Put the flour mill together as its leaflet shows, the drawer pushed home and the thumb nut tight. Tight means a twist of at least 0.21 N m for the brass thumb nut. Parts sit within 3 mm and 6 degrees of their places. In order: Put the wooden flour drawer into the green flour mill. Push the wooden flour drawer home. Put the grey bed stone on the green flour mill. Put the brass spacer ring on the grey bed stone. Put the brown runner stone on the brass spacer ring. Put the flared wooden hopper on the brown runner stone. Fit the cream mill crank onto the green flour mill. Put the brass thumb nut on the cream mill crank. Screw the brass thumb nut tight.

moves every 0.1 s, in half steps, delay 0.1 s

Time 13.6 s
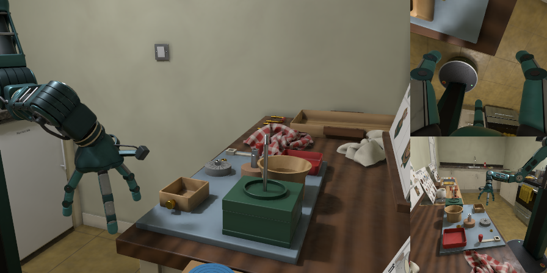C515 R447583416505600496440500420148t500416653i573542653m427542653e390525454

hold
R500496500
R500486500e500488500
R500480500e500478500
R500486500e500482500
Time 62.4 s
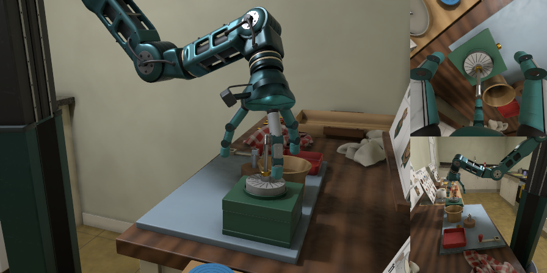C515 R527553408500600500492500600147t500419653i572541653m429541653e472511461

hold
R500480500t500510500i496498500m504498500
R500456500t500513500i491495500m509495500
R500430503499500499500t500511499i489494500m510494500
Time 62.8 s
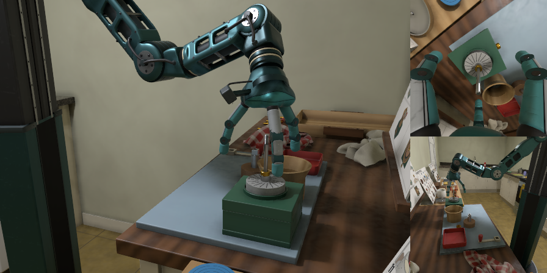C515 R527550408500600500492500600144t500421653i570541653m430540653e472511461

R499422508498500494500t500507500i490494500m510494500
R500444521490496482500t500505500i490494500m510494500
R499478535485492474500t500504500i490494500m510494500
R500500545482490468500t500505500i490494500m510494500
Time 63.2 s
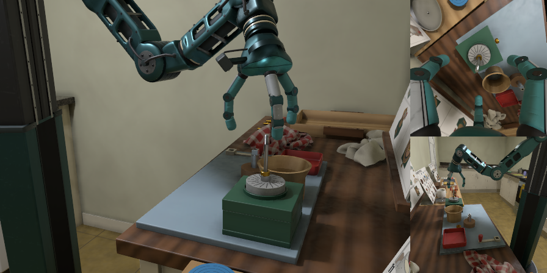C515 R527537411509599495490506599117t500432653i557533653m443533653e472511461

R500506548482490468500t500507500i490494500m510494500
R500510548481488469500t500508500i490494500m510494500
R501512550479486470500t500508500i490494500m510494500
R503514551478484472500t500508500i490494500m510494500
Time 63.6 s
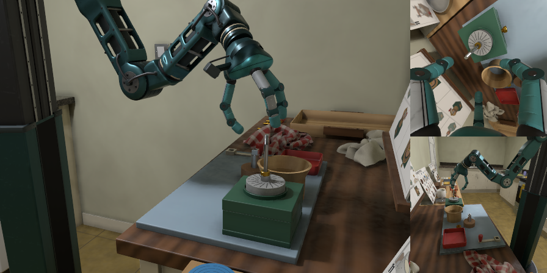C515 R528538421533593483486523596092t500440653i545526653m455526653e460523472

R501516555478482472500t500509500i490494500m510494500
R502520562477480477500t500509500i490494500m511494500
R504522571475478484500t500510500i489494500m511494500
R507526580476474494500t500512500i489494500m511494500
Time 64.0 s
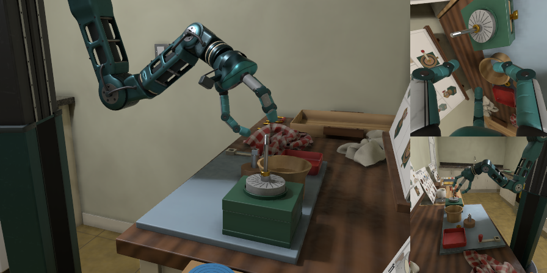C515 R529541433551582474479542588067t500451653i533519653m467519653e443532484

R506530585480472504500t500512500i490494500m506496500
R508528581488472516500t500513500i495497500m505497500
R510526571494474527500t500513500i497498500m504498500
R509522561502478533500t500502499i497498499m504498499
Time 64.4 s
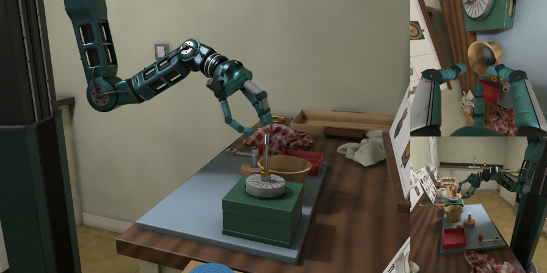C515 R530547450552582474459550576042t500466653i523513653m476514653e433534491

R508522554506482534500t500504498i492496497m508495497
R508520549509484535500t500504500i499500500m501500500
R507518544512484535500t500505499i498499499m503498499
R507518542515486535500t500505499i497498499m504498499
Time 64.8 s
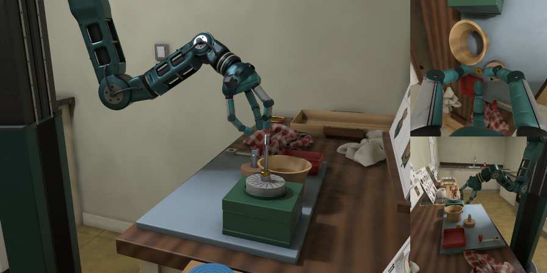C515 R531552462533593483439535571031t500473652i519511651m481511652e441533491

R508520539516488536500t500501501i503501501m497501501
R506522534516490536500t500500501
R505524530515492532500
R504528520511494522500
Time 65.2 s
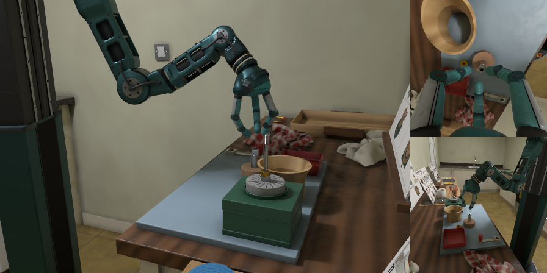C515 R532557470508600495427509568032t500475652i521512652m479512652e453529490

R502530509508496512500
R499520501
hold
hold
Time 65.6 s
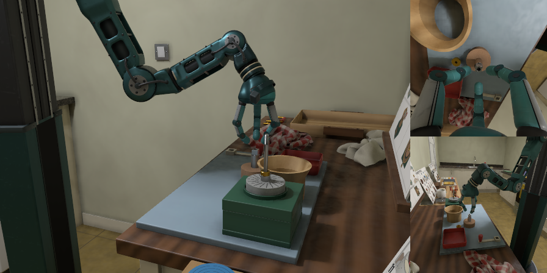C515 R532562472500600500425500566034t500475652i522513652m478513653e457527490

hold
R501514499
R501530499
R500538500
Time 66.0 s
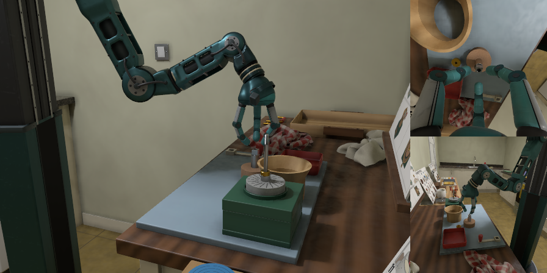C515 R532563472500600500425500566034t500475652i522513652m478513653e457528490

R500538500
R500540500
R500540500
R500532500
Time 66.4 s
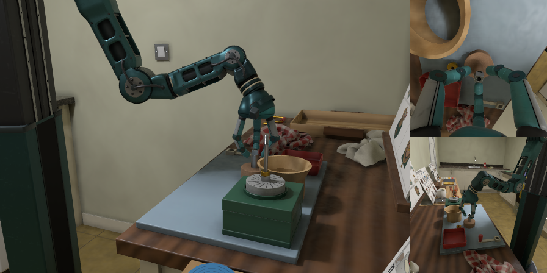C515 R532572472500600500425500566034t500475652i522513652m478513653e455528490

R500522500
R500512500
hold
hold
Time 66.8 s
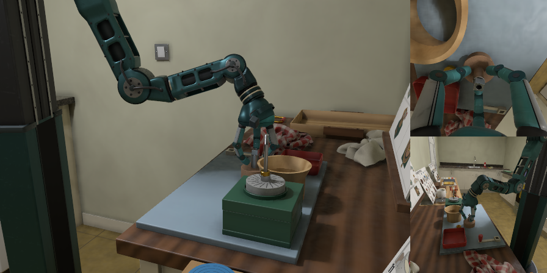C515 R532576472500600500425500566034t500475652i522513652m478513653e454529490

R500500500499500501500t500502500i498499500m503498500
Rt500505500i496498500m505497500
hold
Rt500505500i496497500m505497500
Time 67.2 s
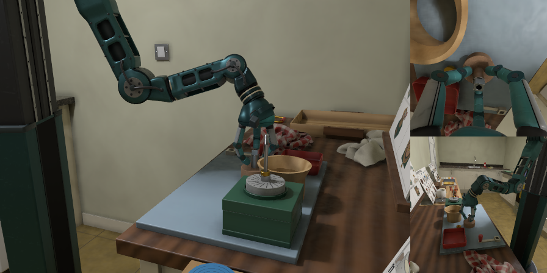C515 R532576472500600499425500566028t500478652i520511653m481511653e454529490

Rt500505500i496497500m505497500
Ri496497500m505497500
Rt500505500i495497500m501500499
R500500500t500501500i498499499m503498499
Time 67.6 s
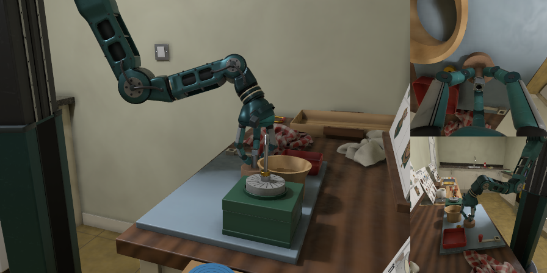C515 R532576472500600499425500566019t500483653i516509653m485509653e454529490

R500500500t500510495i486492492m516491491
Rt500518490i476486484m526485483
Rt500519489i475486483m527485482
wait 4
R500496500
hold
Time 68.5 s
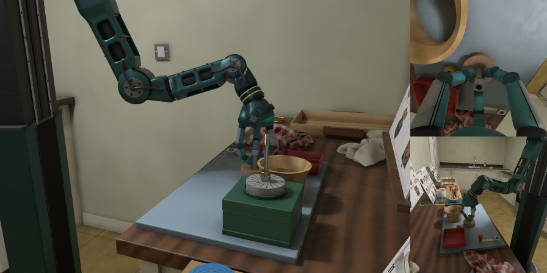C515 R532576472500600500425500566015t500485652i514508652m486508652e454529490

hold
R500486500
R500470500
R501448499501504499500
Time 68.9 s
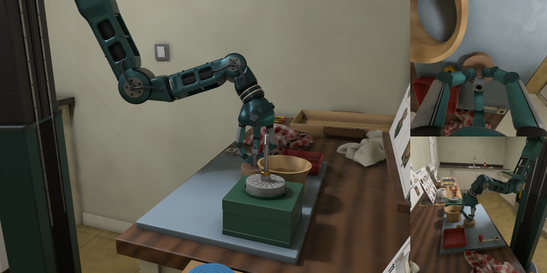C515 R532575472500600499425500566015t500484652i514508652m486508652e454529490

R500428494500506500500t500520489i475486482m527484481
R498410483500510500500t500522487i472484479m530483478
R498402470500516500500t500525485i469482476m532481475
R496404456500520500500t500526483i468482474m534480472
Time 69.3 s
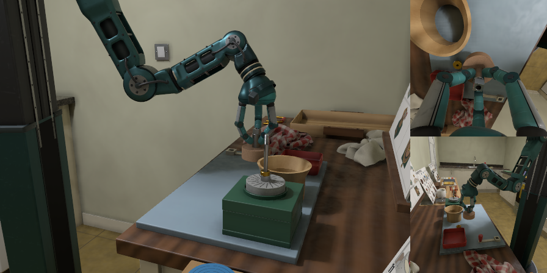C515 R532559470500600500429500571015t500485652i514508652m486508652e458527489

R496410442500522500500
R494418430500524503500m533480473
R492426422500526503500
R491434414500528500500
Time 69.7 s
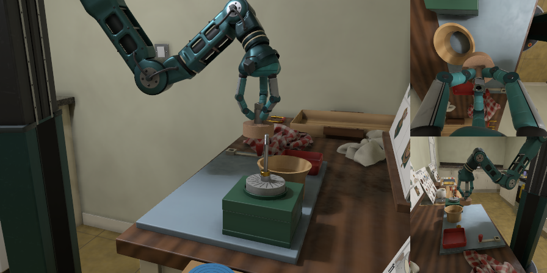C515 R531541457500600500442500581015t500485651i514508652m486508652e467522484

R493442410500528500500
R493448407499526501500
R492452403499526501500
R490460402500524500500
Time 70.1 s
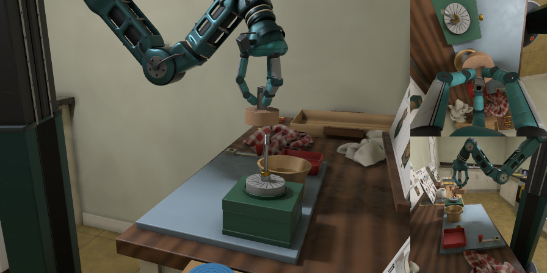C515 R530530438500600500459500591014t500485651i514508652m486508652e474515474

R492464400499522499500
R492474403499520499500
R490482407500518500500
R493496432499512501500
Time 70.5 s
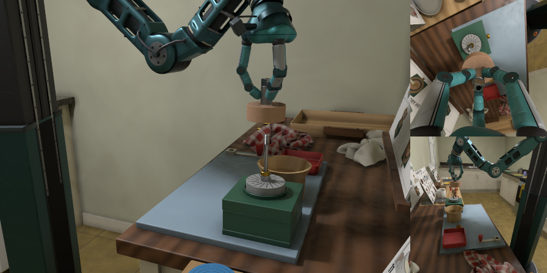C515 R528524417500600501475499597014t500485651i514508652m486508652e478507462

R496506456497506500500
R498508483
hold
hold
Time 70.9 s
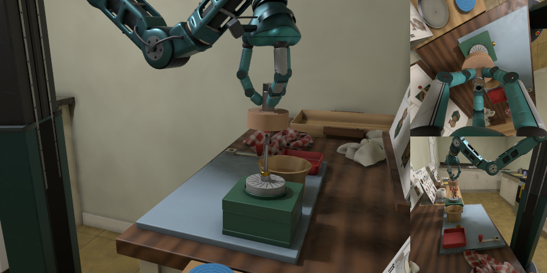C515 R527525408499600500479500598014t500485651i514508652m486508652e478503456

hold
R500496500
hold
R500506500501500499500
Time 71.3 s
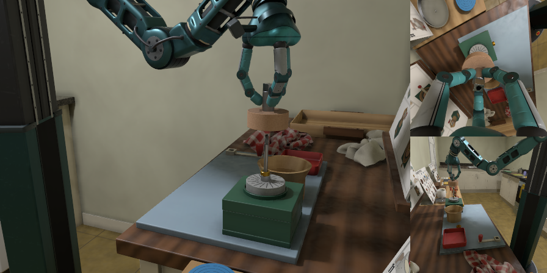C515 R528525408500600500479500598014t500485651i514508652m486508652e478504456

R499522501503500497500
R497532503
R499532501
R499526501
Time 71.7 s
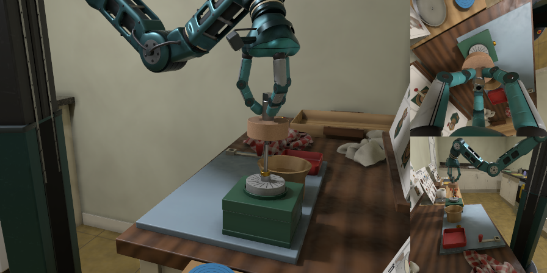C515 R528530408501600501479499598014t500485651i514508652m486508652e476505457

R500516500
R500508500
R499506501
R499506501t500525484i468483475m534480472
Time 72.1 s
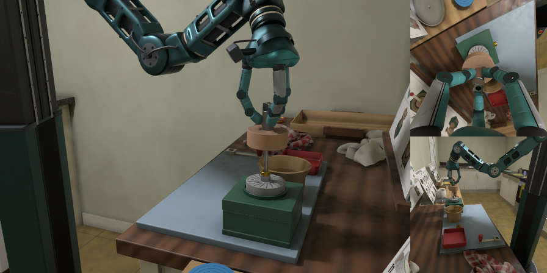C515 R528534408501600501479499598014t500485651i514508652m486508652e475507458

hold
hold
hold
hold
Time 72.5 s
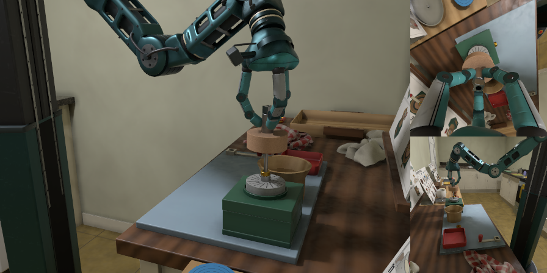C515 R528535408501600501479499598014t500485651i514508652m486508652e475508458

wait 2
R499496501
Ri468483475
Ri468483475
Ri468483475
Ri468483475
R499506501t500521487i472486480m529482478
R499524501t499519490i475488484m526484482
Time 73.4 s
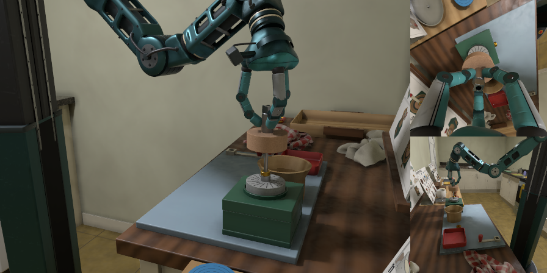C515 R527535408501600501479499598014t500485651i514508652m486508652e475508458

R499540501t499517491i478489486m523485484
R500550500t499515492i480490488m522486486
R499550501t499514492i481491489m520487487
R499542501t499514493i482492490m519488488
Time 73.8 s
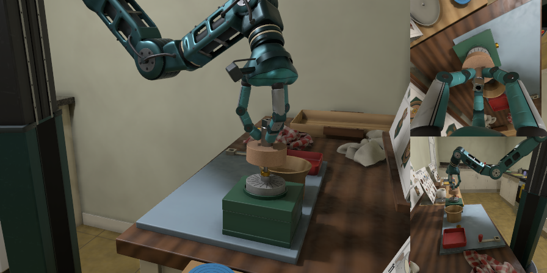C515 R527543408500600501479499598015t500484652i514508652m486508652e472510459

R499532501t500507497i491496496m510494495
R500524500t500501500i499500500m501500500
R500514500t500499500i501500500m499500500
Rt500499499i501500499m499501499
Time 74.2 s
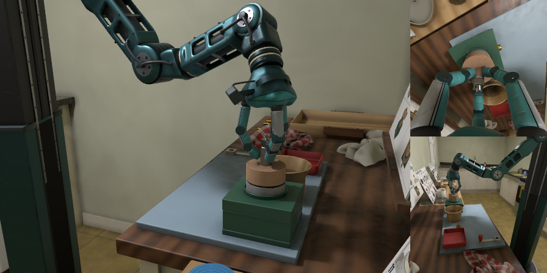C515 R527552408501600501479499598017t500483652i515509653m485508653e471512461

Rt500498499i501501499m499501499
Rt500498499i502501499m498501499
Rt500493500i506503500m493504500
Rt500494501m494503500
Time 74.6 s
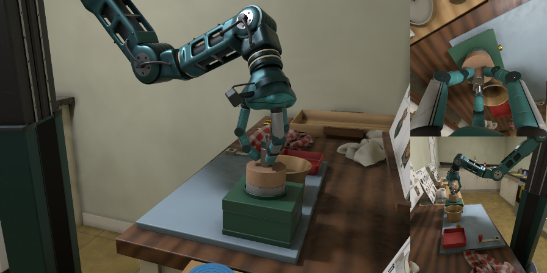C515 R527552408501600501479499598021t500481651i517510652m483510652e471512461

hold
R499492501
R499480501
R500458500
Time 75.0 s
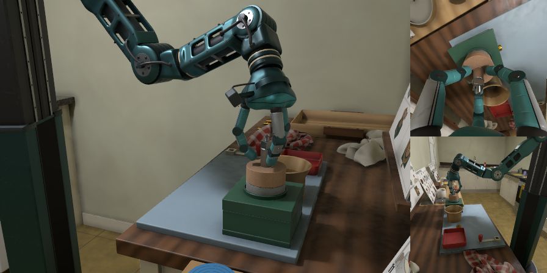C515 R527552409501600501479499598033t500475652i522512652m478513652e471512461

R501440499
R501436499
R500448500
R499468501
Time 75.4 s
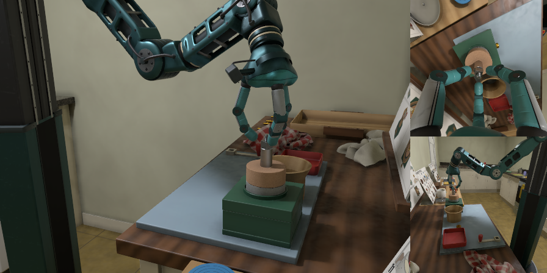C515 R527541408501600501479500598034t500475652i522513652m478513652e473510459

hold
R500498500
hold
hold
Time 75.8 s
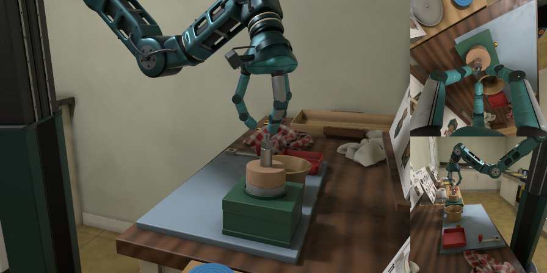C515 R527537409501600501479499598034t500475652i522513652m478513652e474508458

hold
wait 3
R500496503496498493500t500504500i497499500m503498500
R498490510492498485500t500502499i498499499m503498499
R496494522489496478500t500506498i492496497m508495497
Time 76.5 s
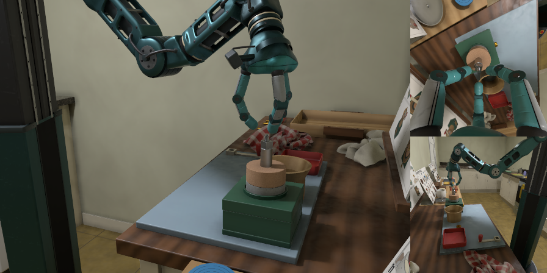C515 R527536409503600500478501598033t500476652i521512652m478513652e473509459

R494500535485492471500t500499500i500500501m501500500
R489508542483490469500t500504499i496498499m505497498
R490512543482490471500t500499502i502501502m498501502
R493518546479488470500t500502500i497498499m503499499
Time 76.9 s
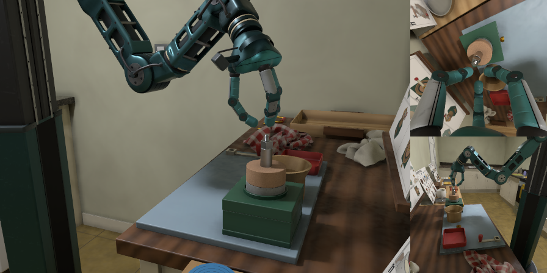C515 R526536415522597490475515596024t500479651i518510652m483510651e464520467

R493522549479486473500t500506498i491495497m508495497
R491528556479482476500t500499500i501501501m498501501
R490534565477476480500
R490542576481472488500
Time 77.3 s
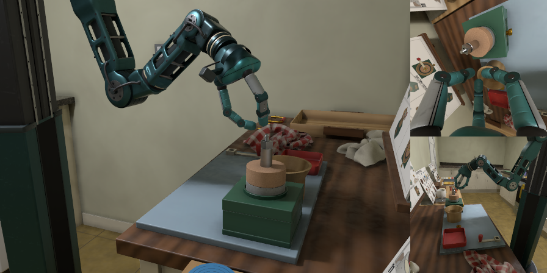C515 R525540425542588479470535589014t500483651i513507650m487507650e447530480

R491550583489468494500
R494552580500466494500
R496554573510466491500
R501552561516470485500
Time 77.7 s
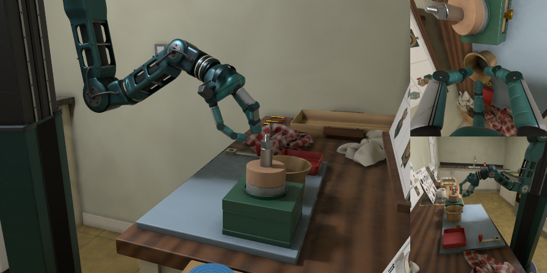C515 R524550442553583483454545577026t500479652i518511653m481511652e429534490

R504548550519476483500
R512540532515484487500
R518534514509492492500
R514520504
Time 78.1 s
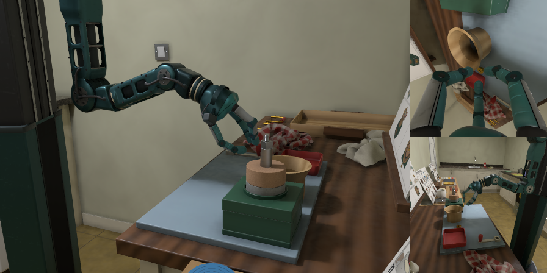C515 R525560453562578502445541573026t500479652i518511653m481511652e421535494

hold
hold
hold
hold
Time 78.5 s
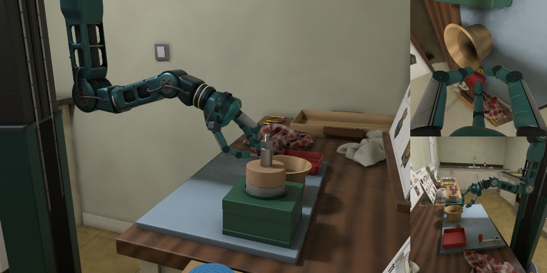C515 R527562454563577504445541573026t500479652i518511653m481511652e422535493

hold
R508510501
R517522501
R523526501
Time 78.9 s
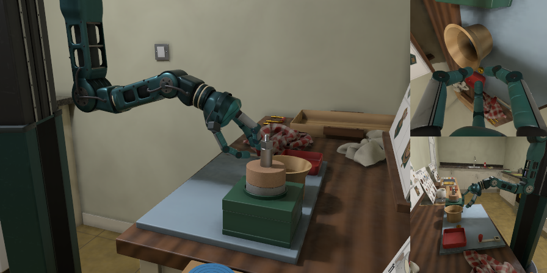C515 R527563454563577504445541573026t500479652i518511653m481511652e422535493

R523528501
R523528501
R523526501
R517520501
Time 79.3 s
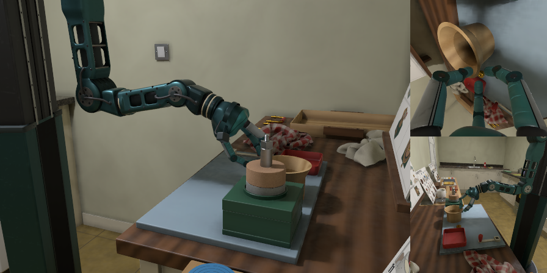C515 R532569454563577504445541573026t500479652i518511653m481511652e426535492

R511514501
R507508502
hold
hold
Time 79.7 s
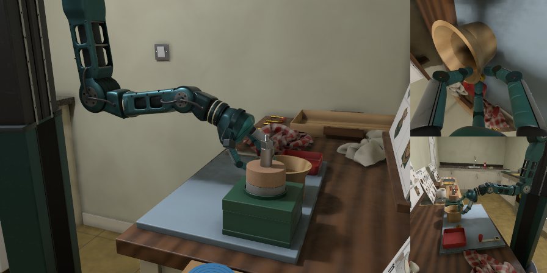C515 R535572454563577504445541573026t500479652i518511653m481511652e428534491

Rt500502500i497498500m502499500
Rt500504500i495497500m504497500
Rt500504500
Rt500504500i495497500m505497500
Rt500504500i495497500m505497500
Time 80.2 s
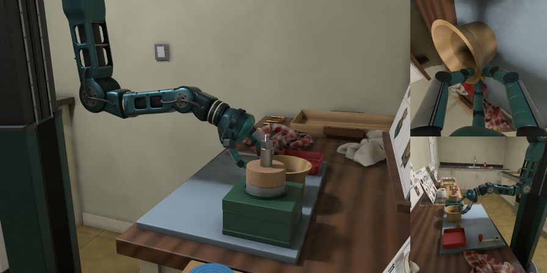C515 R535572454563577504445541573017t500483652i514508653m485509653e428534491

Rt500504500i495497500m505497500
Rt500504501i495497500m505497500
Rt500504500i495497499m505497499
Rt500499500i499499499m505497499
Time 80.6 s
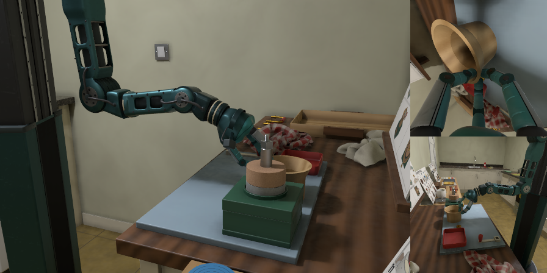C515 R535572454563577504445541573007t500487653i509505653m490506653e428534491

Rt500499499m506497499
Rt500507497i493496496m506496496
Rt500518491i480489487m518489486
Rt500527484i470483475m528484474
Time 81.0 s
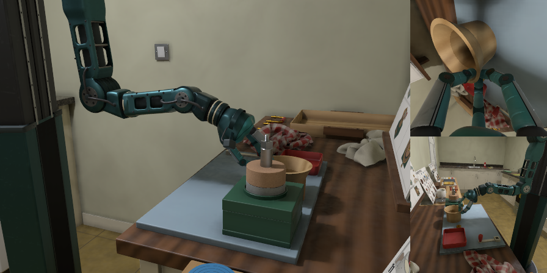C515 R535572454563577504445541573003t500487653i507504652m493504652e428534491

Rt500529481i468482471m531482471
hold
hold
R500488500
R500472500
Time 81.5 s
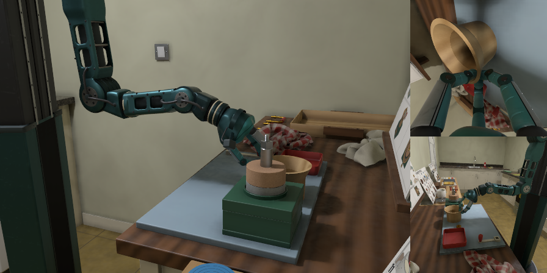C515 R535572454563577504445541573000t500488652i505503651m494503651e428534491

R499446499500502500500
R499424499500506500500
R498404494500514500500
R496394490500520500500
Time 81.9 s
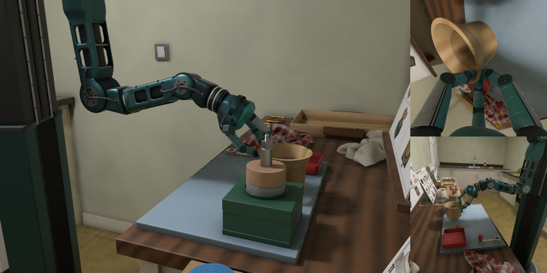C515 R535562454563577503446541574000t500488652i505503651m494503651e429534491

R494392481500524500500
R492392473500526500500
R487398461500526500500
R482404449500528500500
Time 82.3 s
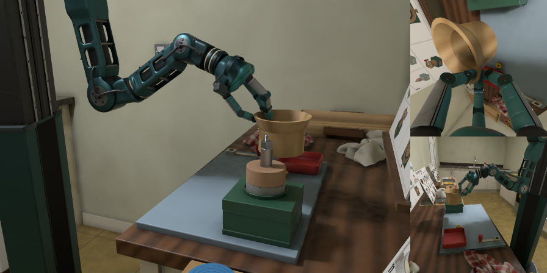C515 R533539450563577493459541582000t500488652i505503651m494503651e435534488

R477418432499528501500
R472436420499526501500
R469468410501522501500
R469502410500518500500
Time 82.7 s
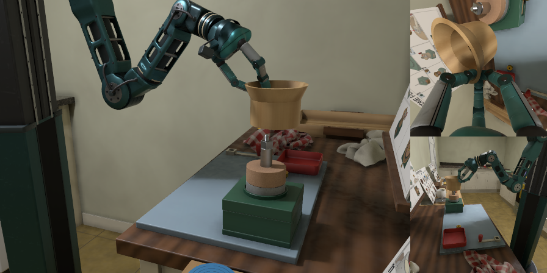C515 R529522436560577480476541588000t500488652i505503651m494503651e446531482

R478548439500514500500
R489578475
R497576497
R500554503
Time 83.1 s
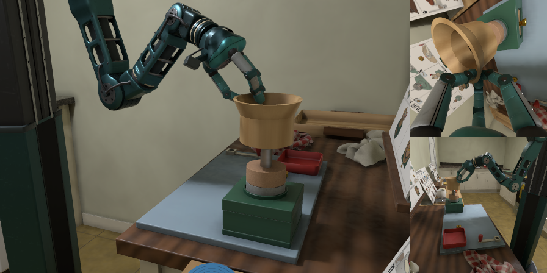C515 R524530423558578476485540591000t500488652i505503651m495503651e443531481

R500528503
R500510500
hold
hold
